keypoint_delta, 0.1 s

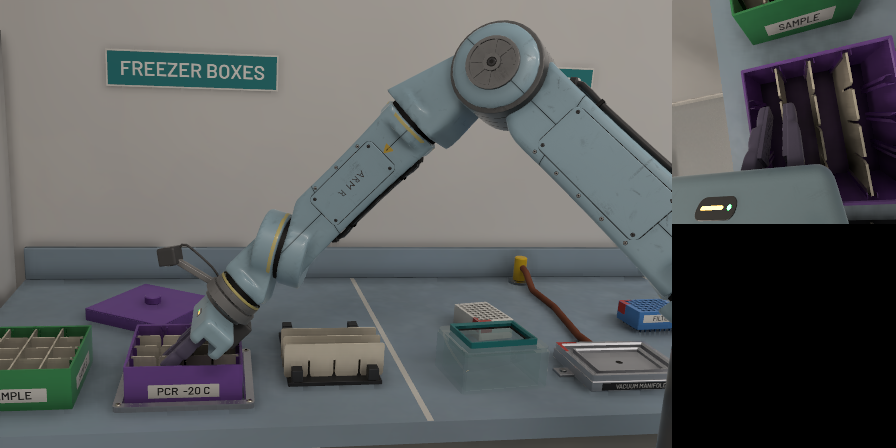R -187 370 840, -69 71 -10, -14 0 99, 14. Camera 419, 1 23 97, 100 -4 0

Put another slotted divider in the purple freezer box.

R499497501501500500501500500
